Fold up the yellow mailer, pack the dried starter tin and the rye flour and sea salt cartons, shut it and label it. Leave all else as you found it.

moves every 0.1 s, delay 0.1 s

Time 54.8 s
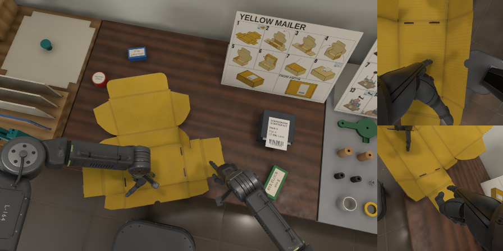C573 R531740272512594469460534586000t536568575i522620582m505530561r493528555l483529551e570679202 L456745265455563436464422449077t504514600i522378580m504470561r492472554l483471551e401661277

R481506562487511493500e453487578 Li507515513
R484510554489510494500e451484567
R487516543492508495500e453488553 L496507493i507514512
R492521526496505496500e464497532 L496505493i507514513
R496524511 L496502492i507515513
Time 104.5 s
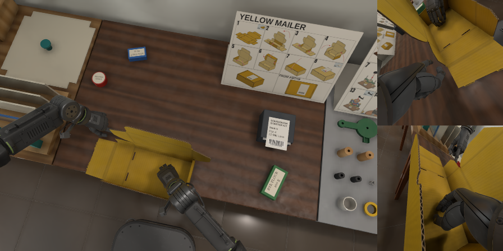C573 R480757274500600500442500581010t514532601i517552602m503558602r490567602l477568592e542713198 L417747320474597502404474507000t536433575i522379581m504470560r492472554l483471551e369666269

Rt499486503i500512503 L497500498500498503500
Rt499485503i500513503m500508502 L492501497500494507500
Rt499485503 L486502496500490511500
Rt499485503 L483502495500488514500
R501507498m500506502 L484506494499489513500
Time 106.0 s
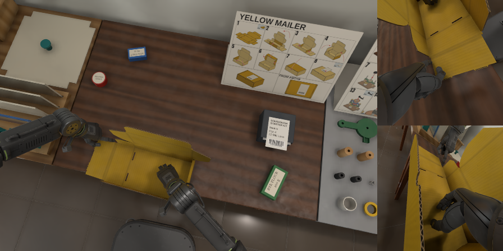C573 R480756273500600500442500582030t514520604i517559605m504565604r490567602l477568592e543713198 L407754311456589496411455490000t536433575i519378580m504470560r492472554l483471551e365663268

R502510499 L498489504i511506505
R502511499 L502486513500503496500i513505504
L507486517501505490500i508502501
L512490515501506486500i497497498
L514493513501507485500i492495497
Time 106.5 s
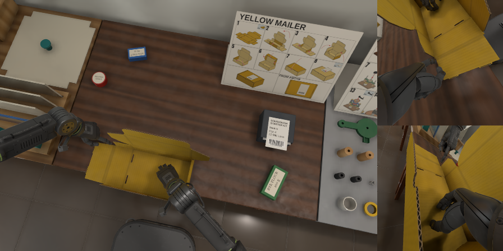C573 R479756273500600500442500581032t514518604i518560605m504566604r490567602l477568592e542712199 L407750312460592497409460492000t536433575i532384585m504470560r492472554l483471551e363662267

L511497508501505488500i492496497
L507498504i495498498
hold
hold
hold
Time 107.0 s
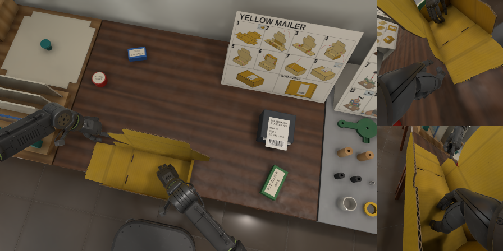C573 R479756273500600500442500581033t514518604i518560604m504565604r490567602l477568592e542713199 L411749315474597500403474498000t536433575i523379581m504470560r492472554l483471551e362665266

hold
hold
hold
L501501501
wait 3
L509503496500503500500
L516505492500504500500e507500504
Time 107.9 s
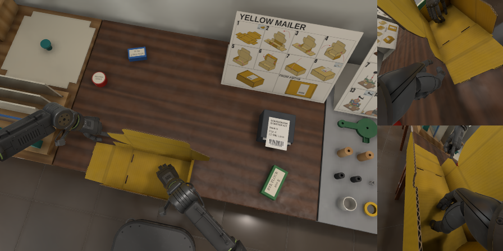C573 R479756273500600500442500581033t514518604i518560604m504565604r490567602l477568592e542713199 L411749316474597500403474498000t536433575i523379581m504470560r492472554l483471551e363665266

L517506483499504500500e502498501
L512504475e494495498
L509502470e489494495
L509501468
L513501469500500500500i501501500
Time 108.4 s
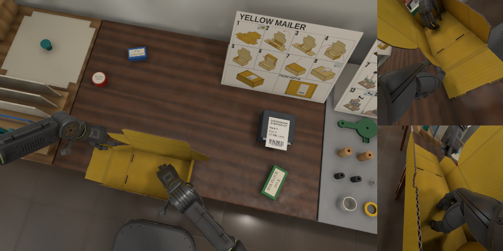C573 R479756273500600500442500581033t514518604i518560604m504565604r490567602l477568592e542713199 L417751306474597501403474502000t536433575i522379581m504470560r492472554l483471551e362664266

L519502471i502500500
L524502474i505500499
L529502478i506499498
L532501485i507498497
L531500491i504498498e518500510
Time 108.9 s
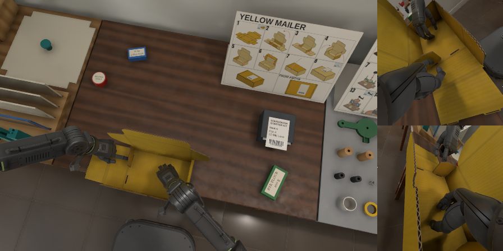C573 R479756273500600500442500581033t514518604i518560604m504565604r490567602l477568592e542712199 L426752295474597501403474502000t536433575i525381582m504470560r492472554l483471551e361663266

L512498496i499500501e506497504
L488497498i494501503e491496496
L466496497i489501502e474494486
L455495494i487500500e465493479
L451492486500497500500i490499498e460490473
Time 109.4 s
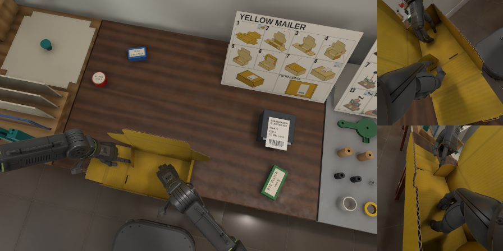C573 R479756273500600500442500581033t514518604i518560604m504565604r490567602l477568592e542713199 L424751293474597501403474502000t536433575i520381583m504470560r492472554l483471551e362662266

L453489476500493500500i501499498
L461484463499486500500i507499499
L470481453499481500500i508499499
L479481446499478500500i505497496
L485485444499477500500
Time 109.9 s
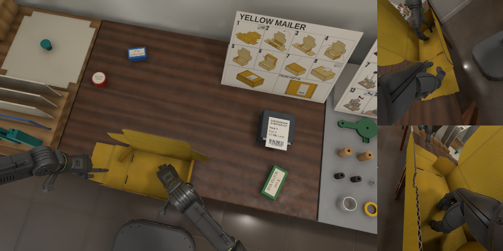C573 R479756273500600500442500581033t514518604i518560604m504565604r490567602l477568592e542712199 L406744279475597497404475485000t536433575i520382584m504470560r492472554l483471551e342657251

L492497445499479500500
L499510450499481500500i501497496
L507522469499488500500
L513527492
L516522513500501500500e518508529
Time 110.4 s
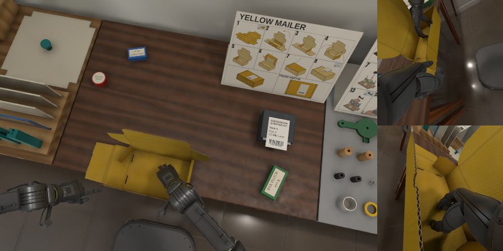C573 R479756273500600500442500582033t514518604i518561604m504566604r490567602l477568592e542712199 L404747258477597490412475460000t536433575i522380582m504470560r492472554l483471551e333658236

L517513523500504501500e520505530
L513504519
L507500511500502500500i501495493
Li500495493
hold
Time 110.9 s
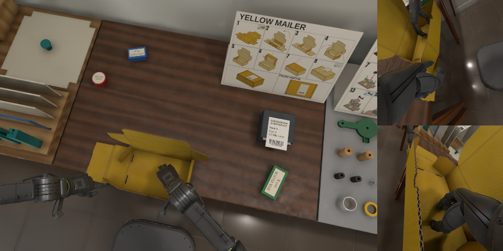C573 R479756273500600500442500581033t514518604i518560604m504565604r490567602l477568592e542712199 L409751264476597490411474463000t536433575i523379582m504470560r492472554l483471551e339661246

Li498495492
L502500502i497495492
L508500511500503500500
L516500521500507500500i497495492
L524500528500511500500i498495492
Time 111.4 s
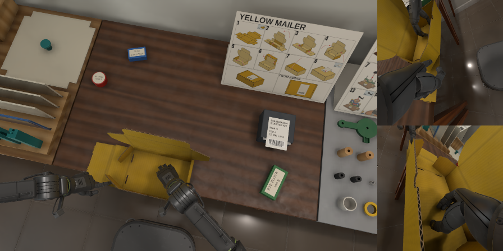C573 R479756273500600500442500582033t514518604i518560604m504566604r490567602l477568592e542712199 L410751266476597491410474465000t536433575i522377578m504470560r492472554l483471551e340661247

L529501528500514500500i500495492
L533501521500512500500i502496493
L535501513500509500500i504499497e530500527
L535500501i505502503
L530500495i506505507
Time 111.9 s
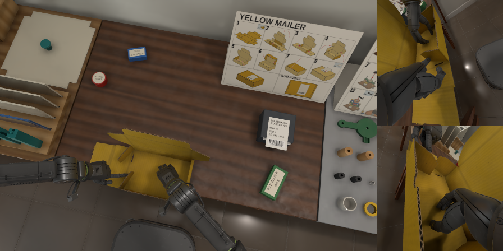C573 R479756273500600500442500581033t514518604i518560604m504565604r490567602l477568592e542713199 L423751276475597495405474481000t536433575i523373572m504470560r492472554l483471551e352661260

L509499499i504506507
L486498509i502504506
L467497512501495499500i498500500
L460498508501489497500i494495492
L462499499502483496500i494496494
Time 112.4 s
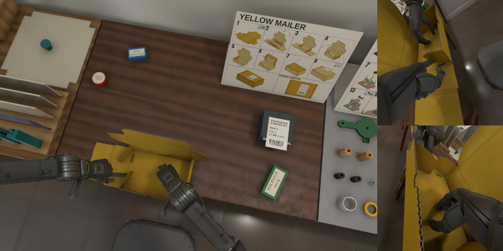C573 R479756273500600500442500581033t514518604i518560604m504565604r490567602l477568592e542713199 L421751277475597494406475479000t536433575i525379581m504470560r492472554l483471551e353660261

L467501491503480495500i497500500
L476505481504479494500i500503504
L484508473506480493500
L491511466507480492500i501502502
L496512462508481491500
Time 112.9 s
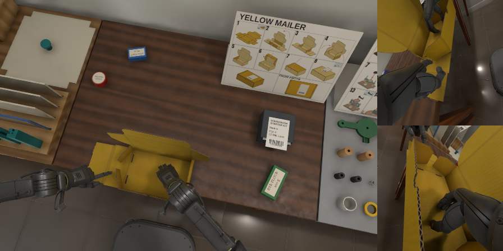C573 R479756273500600500442500581033t514518604i518560604m504565604r490567602l477568592e542713199 L409752271486599495414485450000t536433575i522379580m504470560r492472554l483471551e339662245

L499512461509481491500
L501512462509481490500
L502513463510481490500
L504516465510482490500
L505525473510485489500e507529492
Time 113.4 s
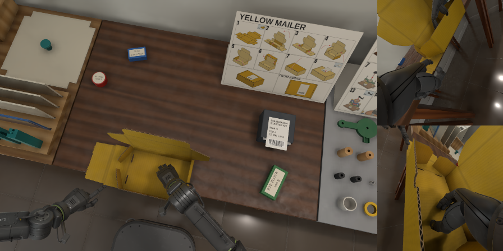C573 R479756273500600500442500582033t514518604i518560604m504566604r490567602l477568592e542713199 L409758254500600506432504427000t536433575i522380581m504470560r492472554l483471551e333670231

L507535483510489489500
L507539493509494491500
L507537500508497493500
L504524503
L503512502
